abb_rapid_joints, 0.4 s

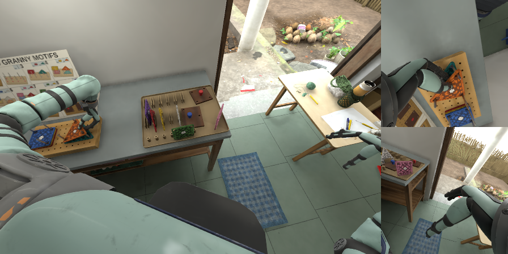R joints 19 22 32 108 110 -138 42, 421 -337 176, -15 40 -90, 94 34 0, 81, tips 13 -10 103, 18 89 104, 3 90 105. L joints 14 75 -26 80 105 -123 13, 250 603 77, -80 47 -36, -30 21 93, 4, tips 13 -31 105, 18 -47 106, 4 -47 105. Torso joints 283. Base. Head 20 54. Camera 103 26 617, 48 20 -85, 34 -94 -3
T_ROB_R: MoveAbsJ [19.4,22.1,32.0,108.4,110.4,-137.9,42.5], vmax, fine, tool0;
T_ROB_R: g_MoveTo 80.6;
T_ROB_R: Set_thumb [12.6,-10.3,103.3];
T_ROB_R: Set_index [17.8,89.0,104.3];
T_ROB_R: Set_middle [3.4,89.6,105.3];
T_ROB_L: MoveAbsJ [13.8,74.6,-26.2,79.6,105.4,-122.6,12.8], vmax, fine, tool0;
T_ROB_L: g_MoveTo 3.7;
T_ROB_L: Set_thumb [13.0,-30.8,105.0];
T_ROB_L: Set_index [18.2,-47.1,105.7];
T_ROB_L: Set_middle [3.7,-47.2,105.3];
Set_torso [283.4];
Set_base [0.0,0.0,0.0];
Set_head [19.9,53.9];

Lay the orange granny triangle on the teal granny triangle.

T_ROB_R: MoveAbsJ [19.5,22.1,32.0,108.3,110.3,-137.9,42.4], vmax, fine, tool0;
T_ROB_L: MoveAbsJ [5.3,75.7,-17.0,82.8,102.4,-108.6,3.5], vmax, fine, tool0;
T_ROB_L: g_MoveTo 13.3;
T_ROB_L: Set_thumb [13.0,-25.1,105.0];
T_ROB_L: Set_index [18.3,-52.6,105.6];
T_ROB_L: Set_middle [3.7,-52.8,105.3];
